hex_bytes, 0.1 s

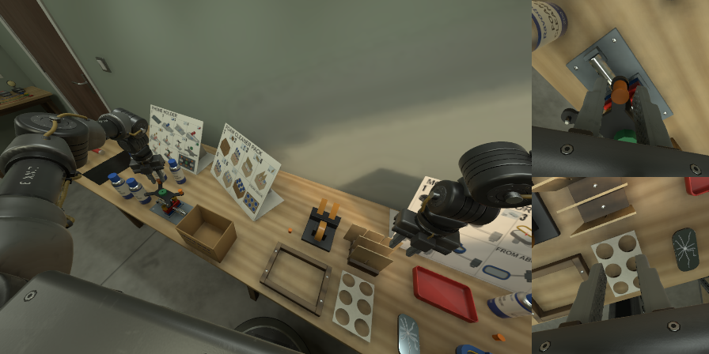R 372 486 206, 0 100 0, 83 0 -56, 31. L -481 581 551, 0 100 0, 97 0 26, 27. Base. Camera 727, 0 71 70, 100 0 0

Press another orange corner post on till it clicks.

800800800800800800B87800800800800800800BD4800800800
